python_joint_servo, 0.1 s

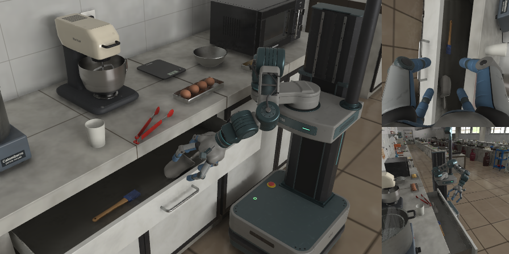R joints 40 -74 55 73 63 41 109, 668 -81 201, 26 -64 -72, -62 -69 38, 93, tips 0 -57 158, 56 0 158, 0 55 158, -55 0 158. Torso joints 522. Camera 1491 689 1024, -63 -58 -52, -68 74 0
arm.servo_j([0.702, -1.286, 0.952, 1.282, 1.106, 0.709, 1.907])
arm.gripper.move(0.093)
arm.move_thumb(0.000, -0.057, 0.158)
arm.move_index(0.056, 0.000, 0.158)
arm.move_middle(0.000, 0.055, 0.158)
arm.move_ring(-0.055, 0.000, 0.158)
torso.move(0.522)

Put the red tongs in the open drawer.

arm.servo_j([0.909, -1.403, 0.805, 1.407, 0.974, 0.688, 1.896])
arm.gripper.move(0.098)
arm.move_thumb(0.000, -0.059, 0.157)
arm.move_index(0.059, 0.000, 0.158)
arm.move_middle(0.000, 0.058, 0.158)
arm.move_ring(-0.059, 0.000, 0.157)
